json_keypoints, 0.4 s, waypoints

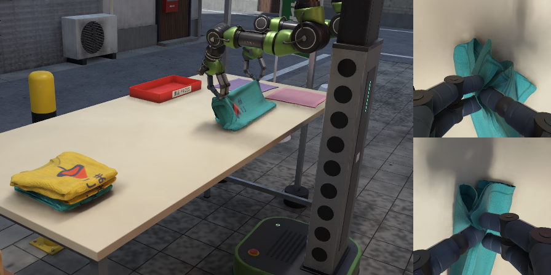R 338 -178 123, -30 5 -95, -92 -30 27, 0, tips 0 -7 143, 12 6 144, -12 6 144. L 326 181 122, -29 -5 -95, 92 -30 -27, 0, tips 0 7 142, 12 -7 144, -12 -6 144. Base. Camera -496 1719 603, 46 -81 -35, -86 -51 4
{"right": {"points": [373.8, -184.7, 237.6, 347.5, -175.3, 120.4, 329.2, -181.3, 125.7], "thumb": [0.0, -6.8, 142.6], "index": [11.5, 5.8, 144.3], "middle": [-11.5, 5.8, 144.5]}, "left": {"points": [361.3, 186.0, 236.5, 335.2, 177.6, 119.2, 316.8, 183.5, 124.6], "thumb": [0.0, 6.6, 142.1], "index": [11.5, -6.8, 144.2], "middle": [-11.5, -6.0, 144.2]}, "base": [0.0, 0.0, 0.000]}

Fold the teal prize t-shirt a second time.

{"right": {"points": [405.2, -183.4, 208.1, 379.3, -174.8, 90.8, 360.9, -180.5, 96.2], "thumb": [0.0, 8.2, 134.6], "index": [11.5, -5.9, 139.1], "middle": [-11.5, -5.9, 139.2]}, "left": {"points": [393.3, 186.9, 207.5, 367.2, 178.3, 90.3, 348.8, 184.0, 95.6], "thumb": [0.0, -7.9, 134.3], "index": [11.5, 4.9, 139.0], "middle": [-11.5, 4.4, 139.5]}, "base": [0.0, 0.1, 0.000]}
